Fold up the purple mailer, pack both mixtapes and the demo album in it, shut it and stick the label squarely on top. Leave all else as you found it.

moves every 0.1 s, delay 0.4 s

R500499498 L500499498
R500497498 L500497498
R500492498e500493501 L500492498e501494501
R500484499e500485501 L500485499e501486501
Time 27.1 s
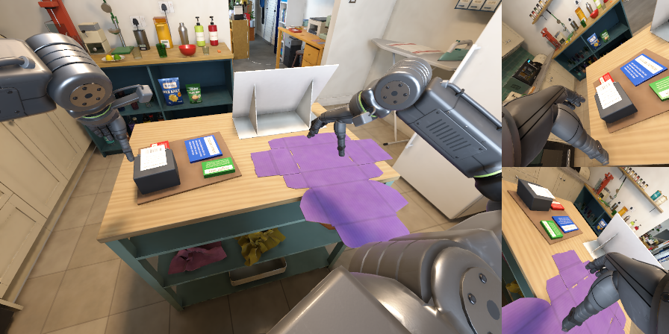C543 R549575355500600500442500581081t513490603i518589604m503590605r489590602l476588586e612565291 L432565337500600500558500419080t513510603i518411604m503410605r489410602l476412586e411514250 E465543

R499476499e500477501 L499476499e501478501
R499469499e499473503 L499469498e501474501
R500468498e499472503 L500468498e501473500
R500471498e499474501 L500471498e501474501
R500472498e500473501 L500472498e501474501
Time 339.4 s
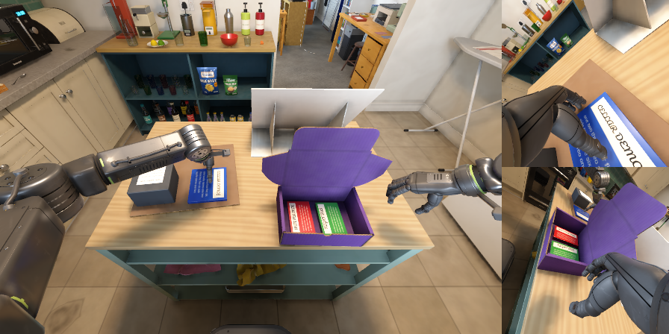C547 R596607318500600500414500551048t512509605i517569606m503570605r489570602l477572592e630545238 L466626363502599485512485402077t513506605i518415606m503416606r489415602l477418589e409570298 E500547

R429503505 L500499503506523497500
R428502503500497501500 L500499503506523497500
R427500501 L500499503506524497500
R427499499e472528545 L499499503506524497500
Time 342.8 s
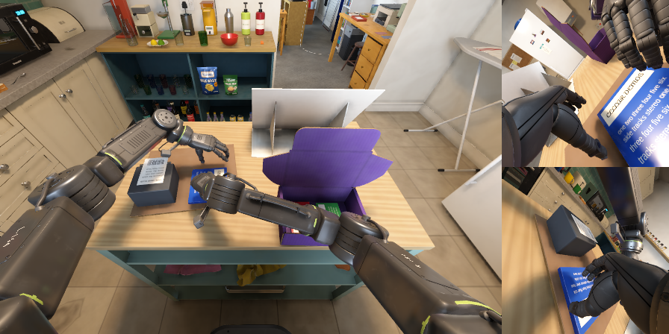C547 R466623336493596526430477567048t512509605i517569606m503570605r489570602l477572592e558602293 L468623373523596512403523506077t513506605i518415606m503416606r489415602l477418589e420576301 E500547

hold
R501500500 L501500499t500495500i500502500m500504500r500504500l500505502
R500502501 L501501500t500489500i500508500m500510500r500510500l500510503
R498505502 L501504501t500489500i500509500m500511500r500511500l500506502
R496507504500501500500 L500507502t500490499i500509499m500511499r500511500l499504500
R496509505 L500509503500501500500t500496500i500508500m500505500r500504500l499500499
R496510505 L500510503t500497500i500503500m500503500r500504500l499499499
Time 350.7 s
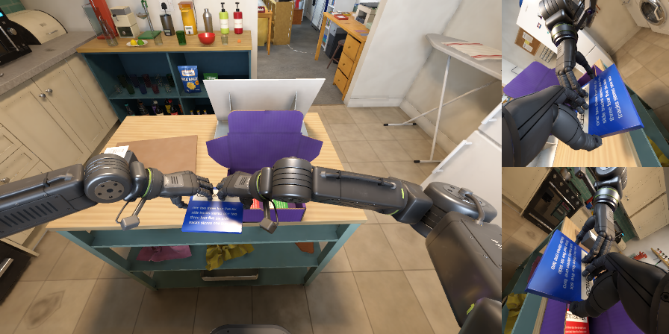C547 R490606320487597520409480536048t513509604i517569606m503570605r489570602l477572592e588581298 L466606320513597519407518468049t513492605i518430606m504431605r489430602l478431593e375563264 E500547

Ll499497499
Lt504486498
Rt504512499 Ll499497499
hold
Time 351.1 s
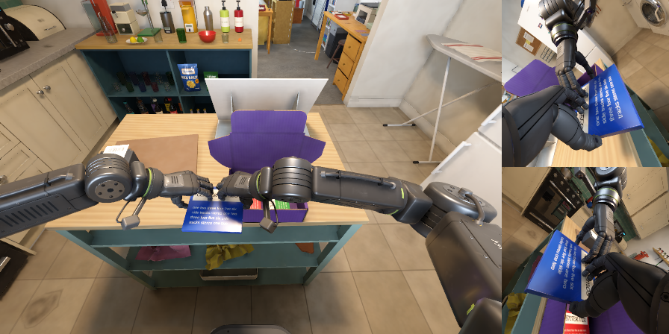C547 R491607319488597519408482536048t513509604i517569606m503570605r489570602l477572592e592581295 L467607319514597519407519468049t513492604i518430606m504431605r489430602l478431593e380563262 E500547

hold
hold
hold
R503499501 L507499503
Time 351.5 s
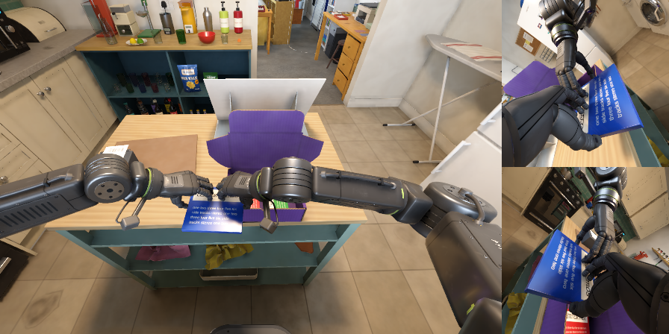C547 R490607319488597520408481536048t513509604i517569606m503570605r489570602l477572592e591581296 L467607319513597519407519468048t513491604i518430606m504431605r489430602l477431593e379563263 E500547

R508500506 L512500507l499497499
R520501515t504513500 L523501515t504486499
R530501523500500500500 L534502523
R538502528 L542502528500499500500l500497499
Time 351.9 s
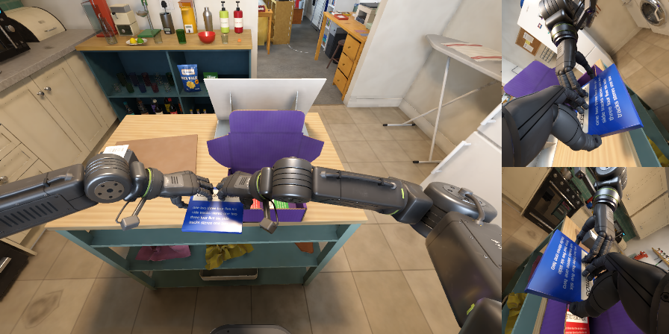C547 R490607319488597520408481536048t513509604i517569606m503570605r489570602l477572592e591581296 L467607319513597519407519468048t513491604i518430606m504431605r489430602l477431593e379563263 E500547

R542502531 L545502531
R543502531t504514499 L546502531
R543502531 L546503531
R542505531 L546505530
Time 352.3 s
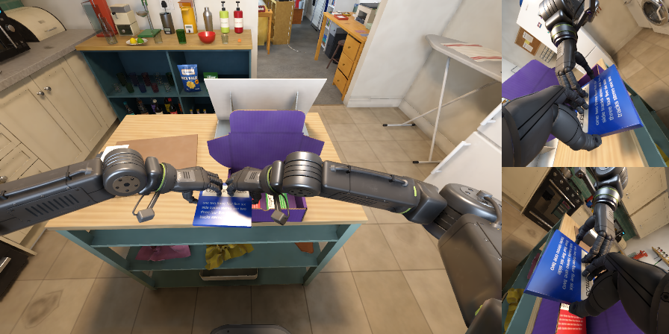C547 R497607325488597520408482535049t512508605i517569606m503570605r489570602l477572592e596579294 L474607324513597519407519469048t513491604i518430606m504431605r489430602l477431593e382566269 E500547

R540509529500500500500t505514498 L543509529
R532519523 L536519524t504488500e535513525
R522529516t505513498 L526529517e526515515
R510539508 L515539509e518518506
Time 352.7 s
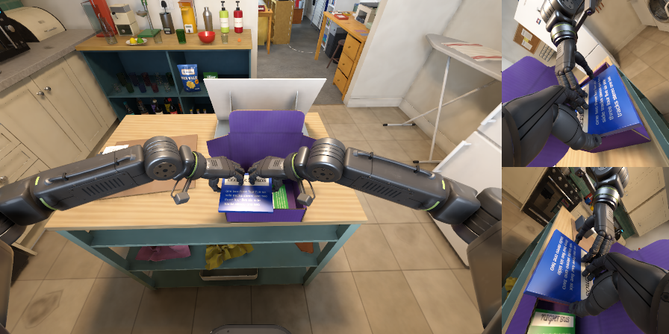C547 R511609335488597519408482535048t512509605i517569606m503570605r489570602l477572592e604575288 L488609335513598518407518468047t513490604i518430606m504431605r489430602l478431593e393571283 E500547

R503542502 L507542504t504487499l499498499e512520500
R499536499t504511499 L503536501l500501500e508518498
R498526498 L502527500l499497499e505513498
R498515498 L502516500
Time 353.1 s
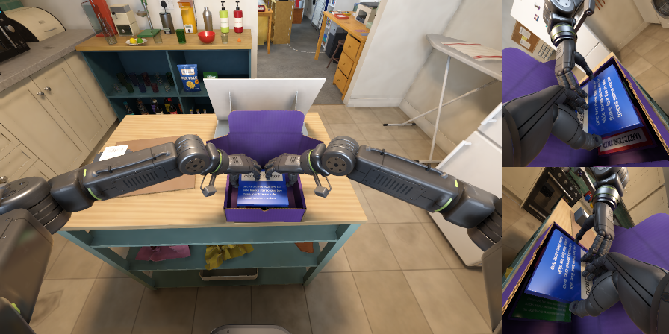C547 R522615343488597519408482535047t513510604i517570606m503570605r489570602l477572592e608575284 L498616342513598518407518468048t513491605i518430606m504431605r489430602l478430593e404575292 E500547

R498508498 Lt503488499l499496499
R499503498500499501500t504511499 L500503500501499500500l499496499
R500501499500498501500 L498500500501498500500
R502499499 L496499500
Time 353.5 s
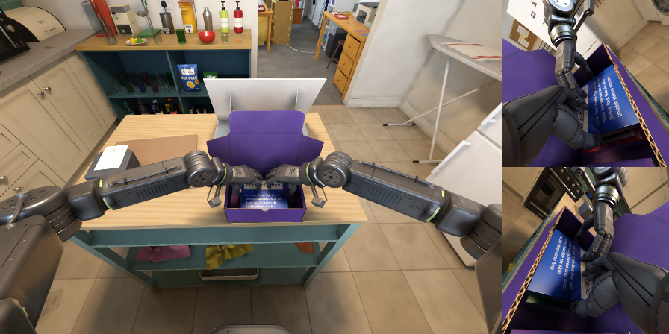C547 R523626344488597519408482535047t513510604i517570606m503570605r489570602l477572592e608579283 L499626343513597518407519468048t513491605i518430606m504431605r489430602l478433594e407580292 E500547

R503498499t504510499 L495498500t503490499l499497499
Rt503508499 Lt502492499
hold
Rt501504500 Lt501496499
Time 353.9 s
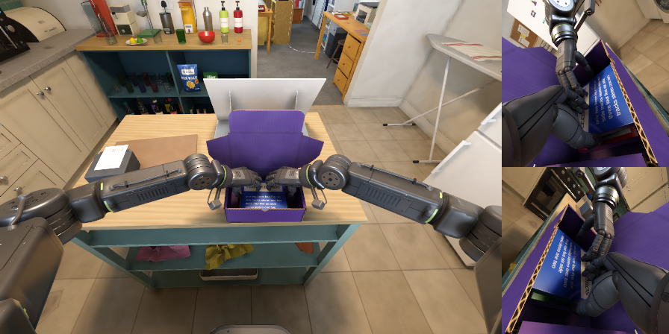C547 R523629344487597519408481534046t513511604i517570606m503570605r489570602l477572592e607580282 L498628343513597519408519467046t513489605i518430606m504431605r489430602l478430593e407581291 E500547

Rt500503500 Lt501497499
Rt500502500 L500499500500500500500t500498500
Rt500501500 Lt500499500l499497499
Rt499500500 L500499500t499500500
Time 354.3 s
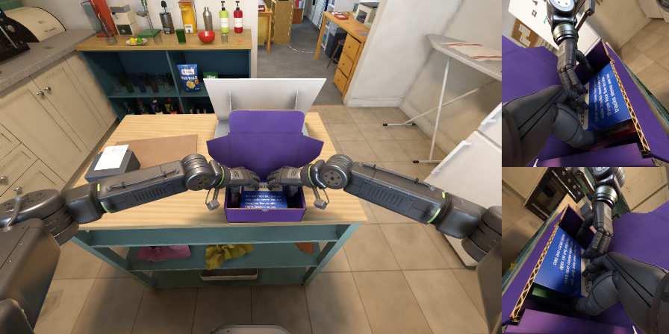C547 R524628344487597519408481534043t515514604i517570606m503570605r489570602l477572592e608580282 L497628343513597519408519466042t514485605i518430606m504431605r489430602l478430593e406581291 E500547

Lt500501500
Rt499499500
Rt499498500 Lt500502500
R499499499 L499499500
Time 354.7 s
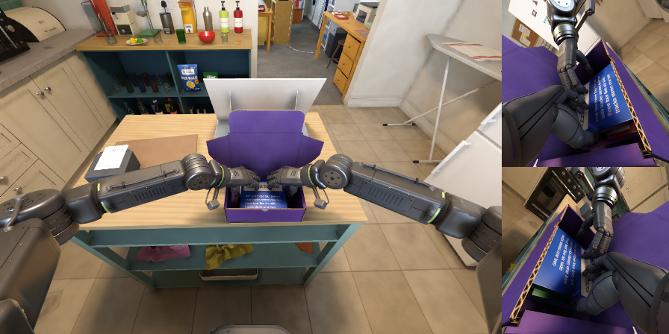C547 R524628344487597519408481534044t514514604i517570606m503570605r489570602l477572592e608580282 L497628343513597519408519466043t514486604i518430606m504431605r489430602l478430593e406581291 E500547

Rt499497500 Lt499503500
R499499499
R499499499
hold
Rt500499500
hold
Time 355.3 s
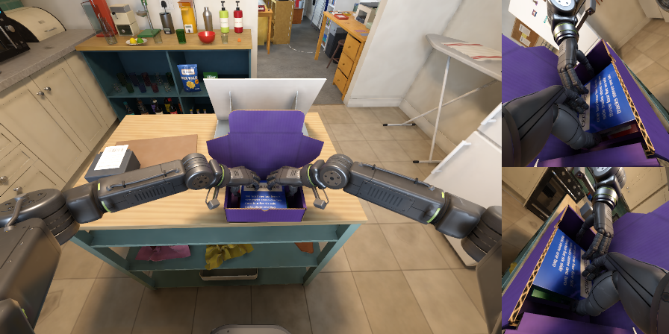C547 R524628344487597519408481534046t513511604i517570606m503570605r489570602l477572592e608580282 L497628343513597519408519466046t513489604i518430606m504431605r489430602l478430593e406581291 E500547

R500496499 L500496499
R500490499 L500490497
R500483499 L500476493
R500479498 L500459486
R499481498 L497450482499499499500
L492451482496497497500
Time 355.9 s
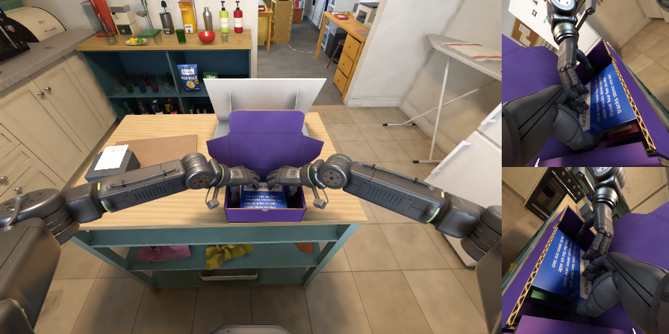C547 R524628344487597519408481534048t513509604i517570606m503570605r489570602l477572592e608580282 L497628343513597519408519466047t513490604i518430606m504431605r489430602l478430593e406581291 E500547

L483462487492494493500
R499498499500499500500 L475476493488491490500
R496500500499496499500 L469487498485489488500
R491502499497492497500 L466492501484487487500
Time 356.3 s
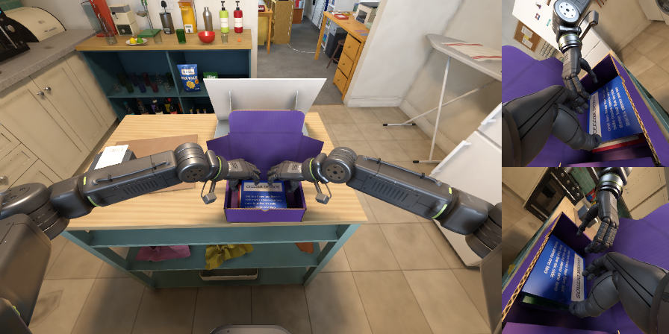C547 R524622344487597519408481534048t513509604i517570606m503570605r489570602l477572592e609578282 L497617340513597519408519466047t513490604i518430606m504431605r489430602l478430593e403577291 E500547

R486504499494487494500 L465494502484487486500
R482506499492484492500 L465495503484487486500
R479507499491481491500e469497529 L465495503484487486500
R478508499491480491500 L465495502484487487500
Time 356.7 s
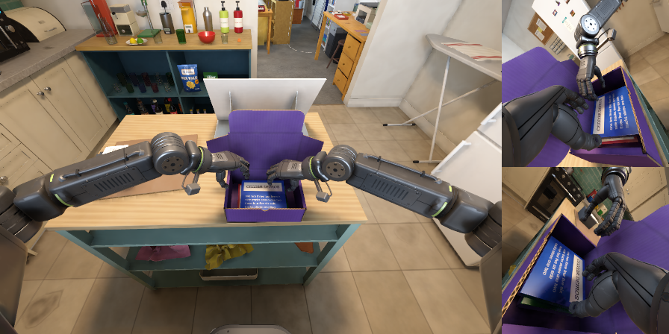C547 R523621344487597518407482531048t513509604i517570606m503570605r489570602l477572592e608577283 L489607337523597508415524453047t513490604i518430606m504431605r489430602l478430593e396573286 E500547

R481509499492483492500 L467496505484487487500
R486511498494487494500 L470497509484487487500e490499485
R492512498496492496500 L474499515484487486500e495500492
R497511499 L477500520484487486500
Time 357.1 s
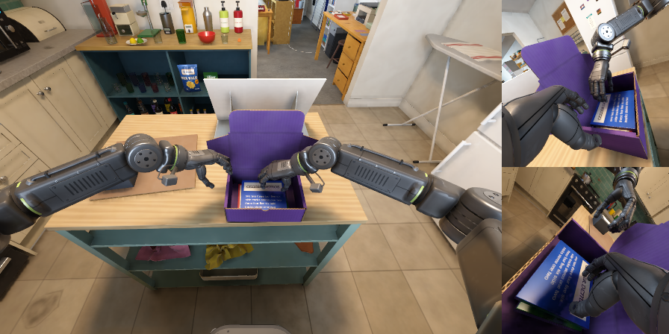C547 R518623344492599509402491518048t513509604i517570606m503570605r489570602l477572592e601577290 L479605337536593497426526439047t513490604i518430606m504431605r489430602l478430593e389572277 E500547

R499508499 L480501523484487486500
L481501524484487487500
L481501525484487487500
L481502525484487487500
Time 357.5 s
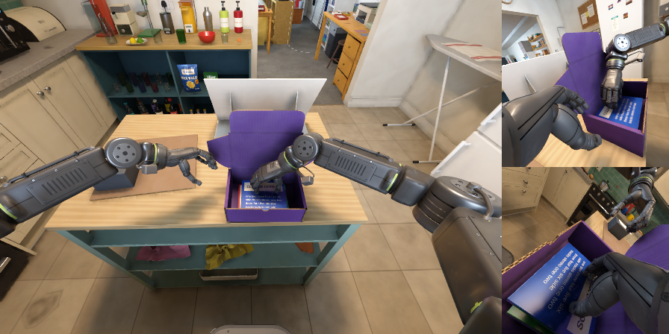C547 R513627343500600500400500500048t513509604i517570606m503570605r489570602l477572592e593577296 L469604341553583486442524422047t513490604i518430606m504431605r489430602l478430593e385572271 E500547

L486502530485487487500
L495502537486488488500
Rm500501501 L507502544488490490500
L520502548491492493500
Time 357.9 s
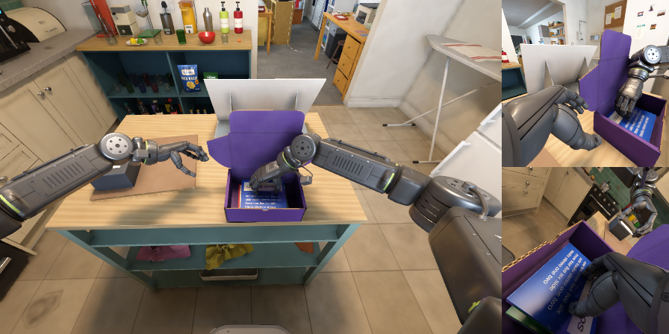C547 R513628344499600500400499500048t513509604i517569605m503569605r489570602l477572592e591578297 L462604349568570480458516411047t513490604i518430606m504431605r489430602l478430593e386574272 E500547

Rt499501500 L532502540494495495500
Ri501501500 L540501524e528502527
Rt499502500m500502501 L538500502499498499500
Ri500502500 L526500484
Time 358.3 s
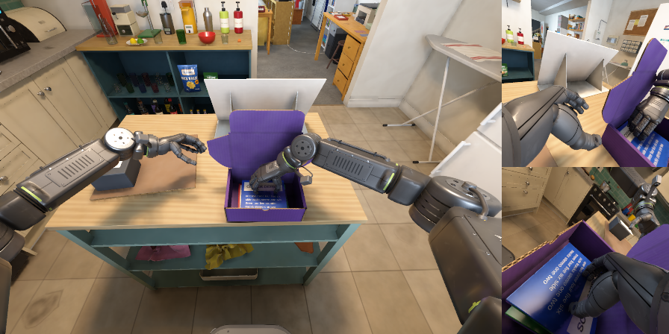C547 R513628344499600500400499500048t513508604i517569605m503569605r489570602l477572592e591578297 L461604362580557479471506405047t513490604i518430606m504431605r489430602l478430593e391577278 E500547

L515499472
Rm499502501 L511499466
L514496466501500500500t501502500
L521492469501499500500
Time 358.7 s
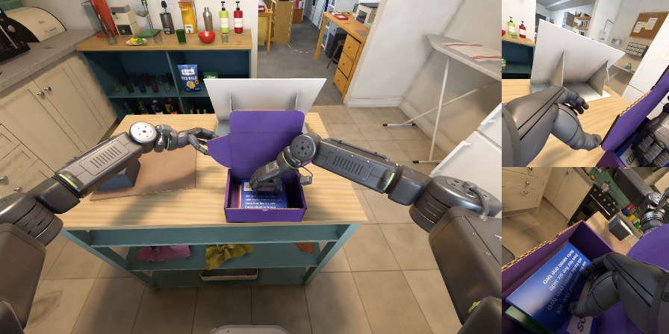C547 R513628343499600500400499500048t513509604i518569605m504569605r489570602l477572592e591578297 L473605369582553479474503403047t513490604i518430606m504431605r489430602l478430593e400579287 E500547

L526488475500498500500t503505501
Rt499502501 L530486482500495500500t504506501e497479506
L528487489499495500500e500476510
L522489494500495499500t505504500
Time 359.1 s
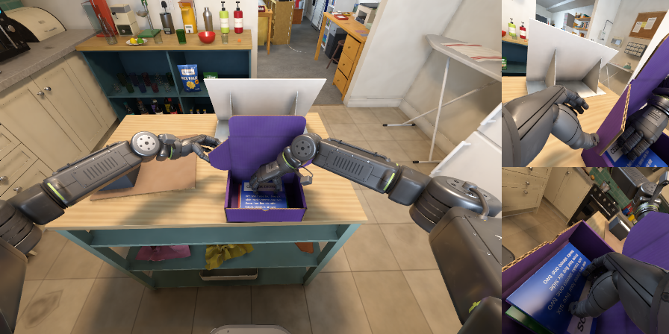C547 R513628343499600500400499500048t513509604i518569605m503569605r489570602l477572592e592578297 L477604359582553481475503403044t510487604i518430606m504431605r489430602l478430593e395578282 E500547

Rt499502500 L514492498
Rt499501500i500499500m500501501 L508496499t504501500
Rt500509499i500494500m500498500 Lt503499500
Rt501518497i500489499m500495499 Lt503498500
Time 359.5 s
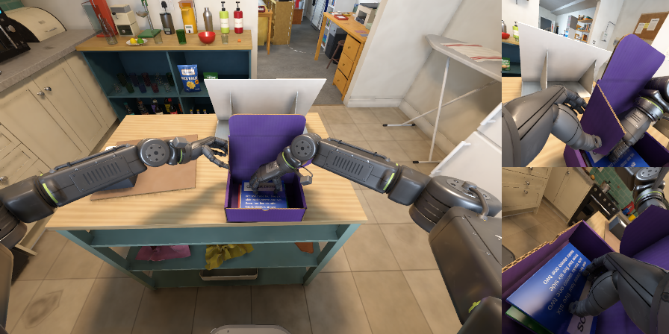C547 R513628344500600500400500500048t513509605i518570605m503569605r489570602l477572592e591578297 L486600353583554485480503402050t511493605i518430606m504431605r489430602l477430593e393572283 E500547

Rt501520497i500489499
Rt501514498i500493500m500497500 Lt501490500i500503500m500502500l500498499
Rt500499500i500499500m500501500 Lt501478497i500510499m500507499r500505500l500504499
Rt499487502i500502501m500501501r500496500l500496500 L504498499499499500500t502464491i500518497m500511498
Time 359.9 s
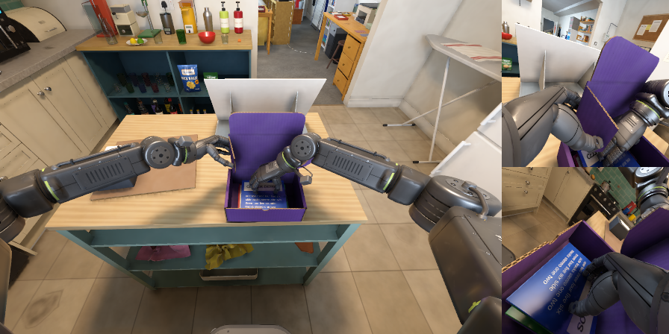C547 R513628344500600500400500500047t513509605i518569605m503569605r489570602l477572592e591578297 L488599353584553486482504402051t513494605i518430606m504431605r489430602l477430593e394569285 E500547

Rt499484502i500506501m500505501r500499500l500500499 L507497499497498501500t504460485i499522495m500512497
Rt499486501i500507501m500505501 L511496500497496501500t503472489i499519495m500510497l499500499
Rt499486500i500507500m500505500r500502500 L513497500498496500500t503479490i500526491m500518495r500507500l499505499
Rt499487500i500508500m500505500l500501500 L514497501499497500500t502487494m501517495r500512500l499511500
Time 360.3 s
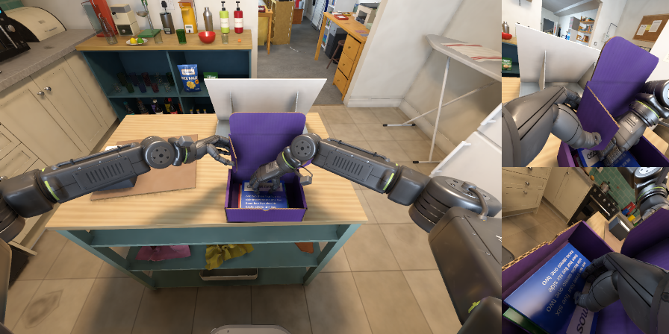C547 R513628343499600500400499500029t513523603i518565605m503565605r489570602l477572592e591578297 L488599353584553486482504402037t513483604i518433606m504434605r489432602l478432593e394569285 E500547

Rt500490500i499508500 L514498501500498500500t502488494i500523492m501516496r500512500l500512500
Ri499508500m500503501 L513498503500498500500t502484492i498521492m501514496r500510500l500510500
Rt500497500i499508500 L513498503t502482490
Rt499499500i500508500 L511498504500499500500t503481489i500520491m500513495r500504500l500504500
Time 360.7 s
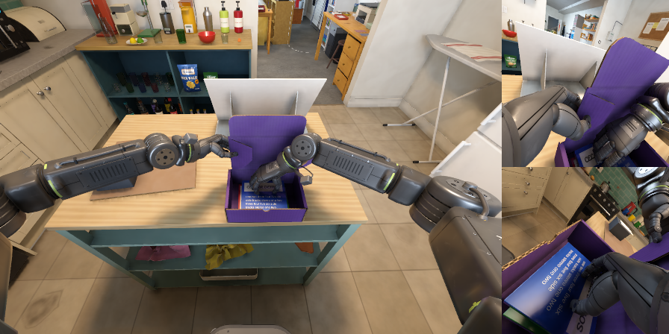C547 R513628343499600499400499500042t513512604i518566605m503568605r489569602l477572591e592578297 L490598353584553488485501401003t514459597i517443604m503443603r489436602l477435592e395567286 E500547

Rt499501500 L510499504500499500500t504479488i502520491m500513494r501508497l500503500
Rt499503500 L508499505
Rt499505501i500501501 L507499504t503477487i499521491m502514494l500503500
Rt499506501 L505499503
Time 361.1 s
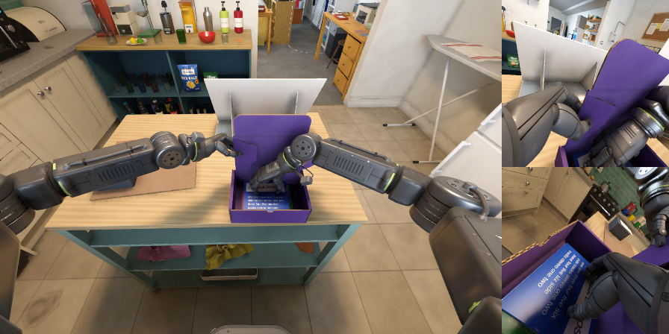C547 R513628343499600500400499500054t513503604i517570605m503570605r489570602l477572592e592578297 L494598355584553490488500401000t513462600i515449603m504449604r489448603l477448592e397567288 E500547

Rt499507501i500497501m500503502
Rt500507501i500496500 L504499500t503478488i500518491m499512494r501504498
Rt500508500i501495499 Lt502482491i500516492m499511495
Ri501495499 Lt502485493i500515493m499510495r500503499
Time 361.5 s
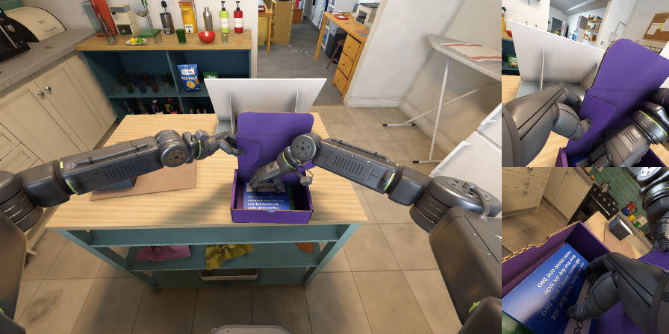C547 R513628343499600500400499500057t513503604i517575605m503570605r489570602l477572592e592578297 L496598357584553491489500401000t513463600i517450604m504451604r489451602l477451592e399568290 E500547

Rt500508499i500496499 Lt502488495i501513494m501509495r500502499
Rt500508499i500499500 Lt501489496i500512495m500508496
Lt501491497i502511496
Rt501505500
